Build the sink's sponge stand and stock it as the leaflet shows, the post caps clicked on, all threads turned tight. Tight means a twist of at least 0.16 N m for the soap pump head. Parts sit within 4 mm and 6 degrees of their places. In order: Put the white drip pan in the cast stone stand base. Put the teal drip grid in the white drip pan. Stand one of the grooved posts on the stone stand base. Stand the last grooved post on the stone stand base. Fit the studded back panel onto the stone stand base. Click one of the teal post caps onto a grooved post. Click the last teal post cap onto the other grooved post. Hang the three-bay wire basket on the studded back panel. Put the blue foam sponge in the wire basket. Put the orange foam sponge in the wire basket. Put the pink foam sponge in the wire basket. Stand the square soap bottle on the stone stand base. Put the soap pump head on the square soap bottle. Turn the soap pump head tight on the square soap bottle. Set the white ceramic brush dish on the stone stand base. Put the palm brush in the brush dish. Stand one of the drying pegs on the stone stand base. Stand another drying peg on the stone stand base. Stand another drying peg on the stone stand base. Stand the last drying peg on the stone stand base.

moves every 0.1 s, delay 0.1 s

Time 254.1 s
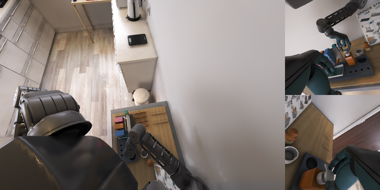C567 R480686234470595507481501402025t515525625i524566626m507565626r490540566e560638195 L417665220520598506418520446052t515487625i523419626m507420625r490460566e372608292

R500501500500516500500t502518496i499490497m499495497r500501498
R500501498500525500500t502522494i499489497m499493497r500500497e503506469
R499501498500533500500t504523493i498488496m499491496r500500497
R498501498500537500500t505523493r500500497
R498501499500538500500t505524493i497487496m500490496r500500497
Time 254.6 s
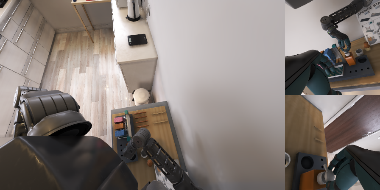C567 R480686233474595516448500415022t513527624i524564626m506563625r490540563e561640183 L417665220520598506418520446052t515487625i523419626m507420625r490460566e372608292

R498500499500538500500t505526491i497485495r500500497
R498500499500538500500m500490496r500500497
R498500500501538500500r500501497
R498500500501538500500e484501454
R498501500501538500500
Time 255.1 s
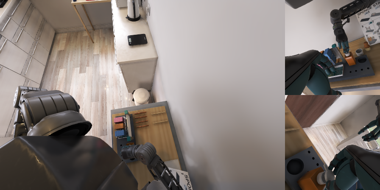C567 R480686234491595528405500468021t513527624i524564626m506563625r490541558e560641160 L417665220520598506418520446052t515487625i523419626m507420625r490460566e372608293

R497501499501535500500t506525491r500501499
R499501500500522499500
hold
R500501501500501500500r500501499
hold
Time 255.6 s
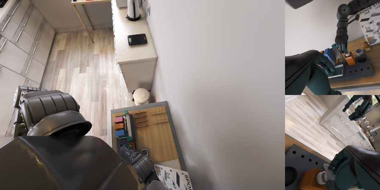C567 R480686234505595530401501515021t514527624i524564626m506563625r490542557e552641145 L417665220520598506418520446052t515487625i523419626m507420625r490460566e372608293

hold
hold
R500501500501505500500
R500502499501510499500
R499502499500512499500
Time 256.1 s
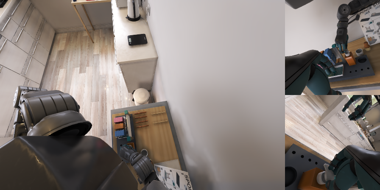C567 R480686234505595530402500518021t514527624i524564626m506563625r490543556e551640143 L417665220520598506418520446052t515487625i523419626m507420625r490460566e372608292

R499501500500513500500
R500501500500513500500
R499502500500513500500
R499502500500514499500
R499502500500514499500
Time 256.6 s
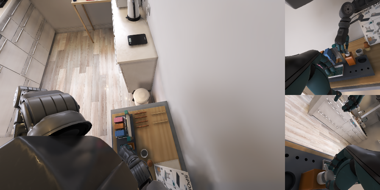C567 R480686234512595528408500540021t514527624i524564626m506563625r490543556e544640137 L417665220520598506418520446052t515487625i523419626m507420625r490460566e372608292

R499502500500513500500
R499502500500513500500
R499502500500513499500
R499502500500514499500
R499502501500514500500
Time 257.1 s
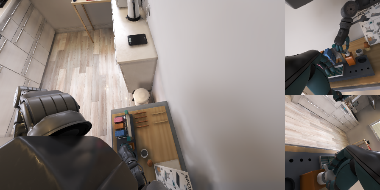C567 R479686233518595525419500559021t513527624i524564626m506563625r490543556e534639130 L417665220520598506418520446052t515487625i523419626m507420625r490460566e372608292

R499502501500514500500
R499501501500513499500t509526491
R500501501500513499500
R500502501500510499500
R500501500500507500500
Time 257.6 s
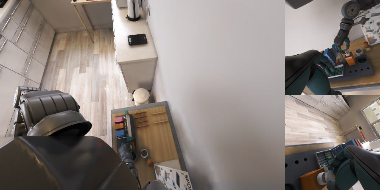C567 R479686234524595519437500578021t511527624i524563625m506563625r490543556e523638126 L417665220520598506418520446052t515487625i523419626m507420625r490460566e372608292

R500501500500505500500
R500501500499505500500t511526491
R500501501499505499500
R500502500500505499500t512527491
R500501500
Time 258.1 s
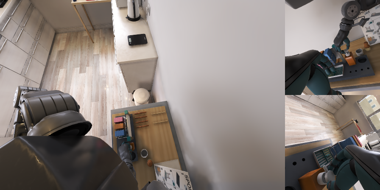C567 R479687234526595516445501583021t511527624i524563625m506563625r490543556e518637124 L417665220520598506418520446052t515487625i523419626m507420625r490460566e372608292

R500501500500502500500
Rt513527491i497486495
hold
hold
hold
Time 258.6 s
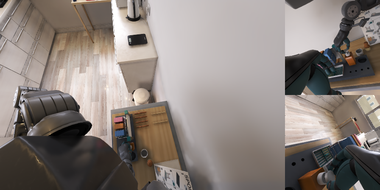C567 R479687234527595516447500585021t511527624i524563625m506563625r490543556e517637124 L417665220520598506418520446052t515487625i523419626m507420625r490460566e372608292

Rt514527490
hold
hold
Rt507514497i499493498m500495498
Rt499500500i500499500m500499500
Rt500498500i500502500m500502500
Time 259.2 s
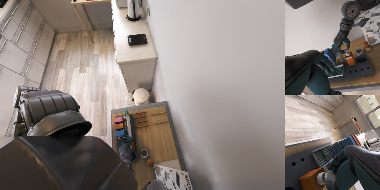C567 R479687234527595516447500585022t512526624i524563625m506563625r490543556e517637124 L417665220520598506418520446052t515487625i523419626m507420625r490460566e372608292

Rt501496500i500504500m500504500
Rt502492500i500511500m500510500r500499502
Rt503494500i499511500m500510500r500498506
Rt503497500i499506500m500506500r500497507
Rt502500500i500501500r500498506
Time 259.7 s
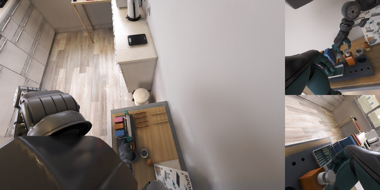C567 R479687234527595516448501585041t513518624i524575625m506574625r490541560e517637124 L417665220520598506418520446052t515487625i523419626m507420625r490460566e372608292

Rt501501500r500500504
Rr500500503
hold
Rr500500501
hold
R500493499
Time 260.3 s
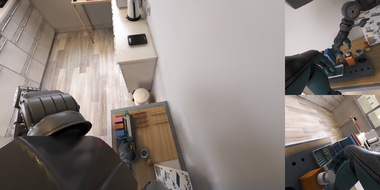C567 R479687234527595516448501585041t515519624i524574625m506574625r490540566e517637124 L417665220520598506418520446052t515487625i523419626m507420625r490460566e372608292

R499480498
R497473497501501499500
R495475497502503497500
R492482498504505495500t500488500i500512500m500512500
R488488501506507493500t500485500i500515500m500515500
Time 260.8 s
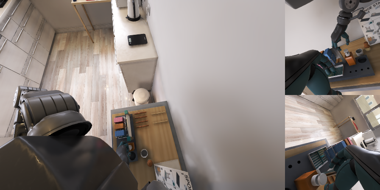C567 R478677232530594517450500587041t515518624i524575625m506575625r490540566e514635122 L417665220520598506418520446052t515487625i523419626m507420625r490460566e372608292

R487491502508509492500
R488490502509511492500m500505500
R493487502510513493500
R499485504512516495500
R509484507514520498500
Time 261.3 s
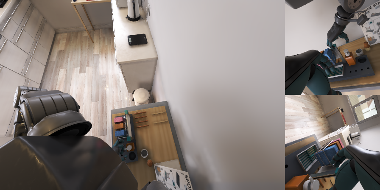C567 R474670234545586523468491594070t515504624i524589625m506589625r490540566e501630118 L417665220520598506418520446052t515487625i523419626m507420625r490460566e372608292

R520485509515524501500
R531492510513527505500
R539504507510529509500
R541518501507528513500
R537532493503525518500
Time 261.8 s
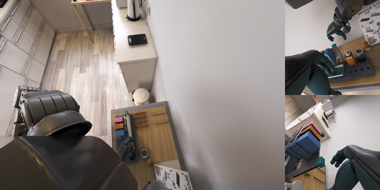C567 R488668237548586519515470594070t515504624i524589625m506589625r490540566e496629120 L417665220520598506418520446052t515487625i523419626m507420625r490460566e372608292

R532541486501523521500
R527545481499521522500
R524547478498520522500
R522547476497521521500
R518542477497519518500
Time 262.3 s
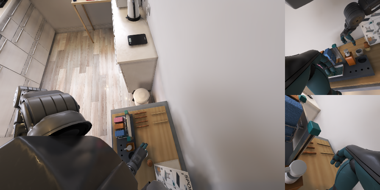C567 R502691228517598505560486579070t515504624i524589625m506589625r490540566e498629118 L417665220520598506418520446052t515487625i523419626m507420625r490460566e372608292

R513532481497515513500
R509521487498510508500
hold
R501502499500501501500
hold
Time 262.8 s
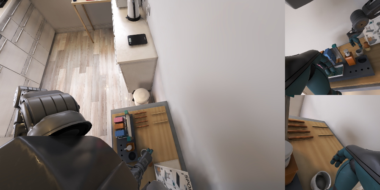C567 R507703221500600500576500565070t515504624i524589625m506589625r490540566e499628117 L417665220520598506418520446052t515487625i523419626m507420625r490460566e372608292

hold
hold
R498513501
R497525502500500499500
R498528502
R499524501e504507507
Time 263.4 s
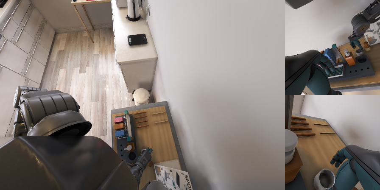C567 R506710221501600500576500566070t515504624i524589625m506589625r490540566e498629119 L417665220520598506418520446052t515487625i523419626m507420625r490460566e372608292

R500514500
hold
hold
R500500500t500506500i500495500m500495500
hold
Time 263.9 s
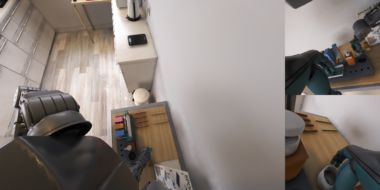C567 R506715222501600500576499565070t515504624i524589625m506589625r490540566e499631121 L417665220520598506418520446052t515487625i523419626m507420625r490460566e372608292

Rt500506500i500495500m500495500
Rt500505500i500495500m500495500
Rt500505500i500495500m500495500
Rt500504500i500495500m500495500
Rt500504500i500495500m500495500
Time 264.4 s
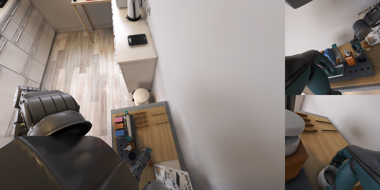C567 R506715222501600500576499566052t515513624i524580625m506580625r490540566e499631121 L417665220520598506418520446052t515487625i523419626m507420625r490460566e372608292

Rt500499500i500495500m500500501
Rt500501500i500499500m500500501
Rt501510499i499497500m500496499r500500499
Rt502521497i499493499m500491497r500500497
Rt502526495i499488498m500488496
Rt501524495r500500497
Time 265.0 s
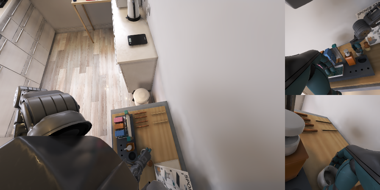C567 R506715222501600500576499566048t515515624i524578626m506578626r490540565e499631121 L417665220520598506418520446052t515487625i523419626m507420625r490460566e372608292

Rt501525495i499486498m500487497r500500497
Rr500500497
Rt502525495r500500497
hold
R500498500r500501497
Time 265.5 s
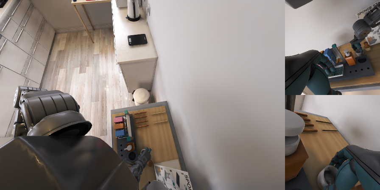C567 R506715222501600500576499566046t515516624i525576626m506578625r490540560e499631121 L417665220520598506418520446052t515487625i523419626m507420625r490460566e372608292

R500487499
R497475499501500499500
R487471496501502496500r500501499
R475475494501503492500
R465481491504504491500
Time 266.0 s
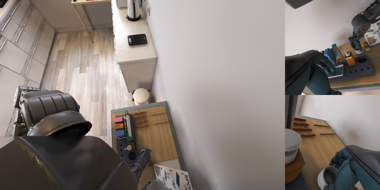C567 R504707221503600501576497565046t515516624i525576626m506578625r490541557e497628118 L417666220520598506418520446052t515487625i523419626m507420625r490460566e372608292

R460488489507505491500r499501499e484489496
R460494490510504493500
R464501493511503495500
R478510495508502497500
R490516498504501498500
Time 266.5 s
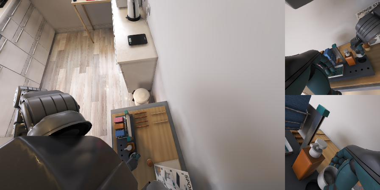C567 R485701216517598513579478557046t515516624i525576626m506578625r489543556e489623117 L417665220520598506418520446052t515487625i523419626m507420625r490460566e372608292

R498513500
hold
hold
hold
R500500500
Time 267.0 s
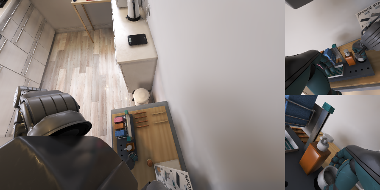C567 R483705216519597516579475556046t515516624i525576626m506578625r489543556e489625119 L417665220520598506418520446052t515487625i523419626m507420625r490460566e372608292

R499502500501499501500
R499504500t504526494i498487497
R500504500501499501500
R500504500500499501500
R500505499
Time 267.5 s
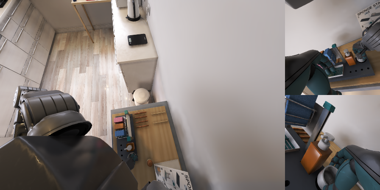C567 R482707216518597518579475556046t516516624i524576625m506577625r489543556e490626119 L417665220520598506418520446052t515487625i523420626m507420625r490460566e372608292

R499505499t501525495m500488498
R497503499
R497501498499500501500
R500501500497500505500
R503502502494500508500
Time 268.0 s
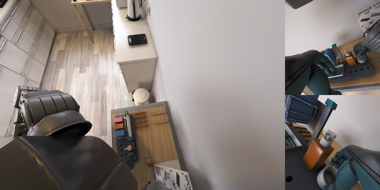C567 R482709215516597517579477557046t516516624i524577625m506577626r489543556e490626119 L417665220520598506418520446052t515487625i523419626m507420625r490460566e372608292

R503502503493500509500
R503502503493500509500
R503503503492500509500
R503503503493500508500
R502504502496500505500
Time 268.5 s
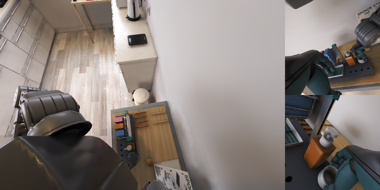C567 R483710216500600503581498559046t516516624i524577625m506577626r489543556e488625119 L417665220520598506418520446052t515487625i523419626m507420625r490460566e372608292

R501504501
R501505500
R501504501
R501504501t500525495i498487498
R500504501
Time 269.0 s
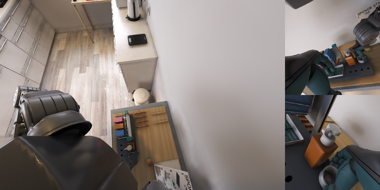C567 R483712217497600501581502559046t516515624i524576625m506577626r489543556e488626120 L417665220520598506418520446052t515487625i523419626m507420625r490460566e372608292

hold
hold
R500500500
hold
hold
hold
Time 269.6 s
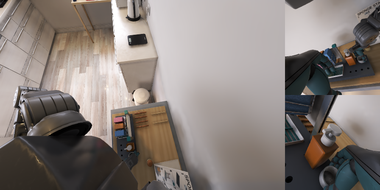C567 R483713217497600501581501559047t514515624i524576625m506577626r489543556e487626121 L417665220520598506418520446052t515487625i523419626m507420625r490460566e372608292

hold
R500500500t502526494m500489497
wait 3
Rt501516498i499492499m500493499
Rt500503500i500499500m500499500
Rt500498500i500502500m500502500
Rt500497500i500504500m500504500
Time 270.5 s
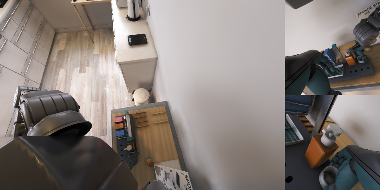C567 R483713217497600501581502559048t514514624i524577626m506578626r489543556e488626121 L417665220520598506418520446052t515487625i523419626m507420625r490460566e372608292

Rt500493500i500508500m500507500r500499502
Rt500490500i500510500m500510500r500499505
Rt501494500m500507500r501497506
Rr501498506
Rr500499505
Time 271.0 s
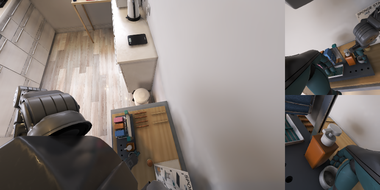C567 R483713217497600501581502559068t515505625i524588626m506588626r490541560e488626121 L417665220520598506418520446052t515487625i523419626m507420625r490460566e372608292

hold
Rm500499500r500500502
hold
hold
R500489500
R502479499501499500500
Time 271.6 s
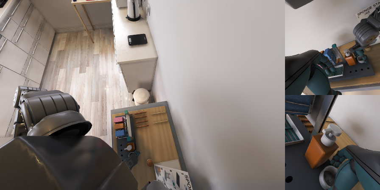C567 R483713217497600501581502559069t515505624i524589626m506588626r490540566e488626121 L417665220520598506418520446052t515487625i523419626m507420625r490460566e372608292

R508474500505496497500
R514474502511493494500t500506500i500494500m500494500
R518474505517489492500t500502500i500499500m500499499
R519475509521484491500t500510500i499496500m500495499r500501499
R518477512521479490500t500504500i500495500m500495500r500500501
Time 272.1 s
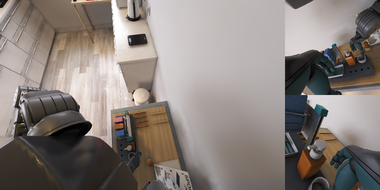C567 R489700219503599516574487566062t515508625i524585626m506585626r490540566e496622113 L417665220520598506418520446052t515487625i523419626m507420625r490460566e372608293

R516479515520477488500t500504500i500495500r500500501
R512481517518476487500t500503500i500495500m500495500
R510483519516475485500t500499500i500499500m500499500
R509486520512474484500t500509499i500495499m500495499r500500499
R509489520509473483500t500502500i500498500m500499500r500501500
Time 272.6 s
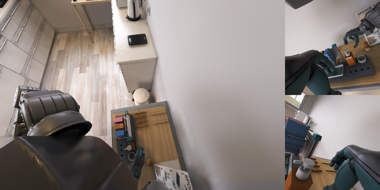C567 R496689227509587548541452578050t515514625i524580626m506579625r490540566e521623109 L417665220520598506418520446052t515487625i523419626m507420625r490460566e372608293

R509491521506473482500t500508499i500495500m500495499r500500499
R510494521504473481500t499498500i500500501m500501500r500500501
R509499518500474482500i500501500
R508504513497477483500e504503504
R505508505496481486500e476502496
